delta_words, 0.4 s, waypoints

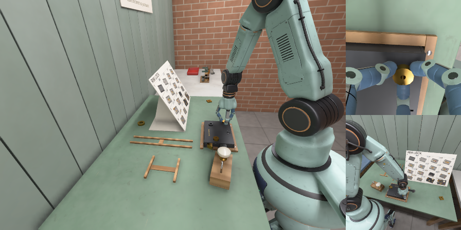R 266 472 739, -1 100 0, 79 1 -62, 20, tips 0 -18 146, 15 9 146, -16 9 146. Base. Camera 524, -3 49 87, 100 6 0

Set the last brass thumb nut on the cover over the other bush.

R away 1 cw 29 close 13t500499500i501500500m499500500 B500500500
